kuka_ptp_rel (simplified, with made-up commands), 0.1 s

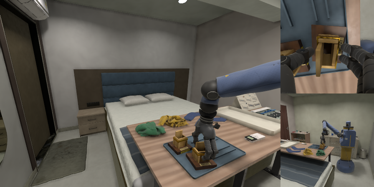R joints 17 129 -25 130 -61 24 -34, 416 -626 78, 3 -1 -100, -91 40 -3, 62, tips 0 -43 176, 15 42 178, -15 42 178. Torso joints 455. Base. Head -32 13. Camera 131 -56 524, 83 -51 -22, -52 -85 0

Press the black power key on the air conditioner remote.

PTP_REL {A1 0.06, A2 0.07, A3 -0.01, A4 -0.06, A5 -0.03, A6 0.10, A7 -0.07}
GRIP(62.9)
